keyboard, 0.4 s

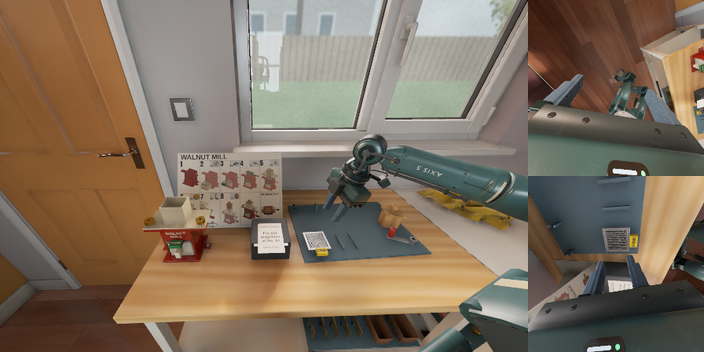R 200 342 407, -21 97 11, 22 15 -96, 38. L -523 71 -38, 0 100 0, 63 0 78, 110. Base. Head -21 29. Camera 498, 0 48 88, 100 0 0

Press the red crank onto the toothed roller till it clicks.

R> d105 f21 w5 k2 e11 j5
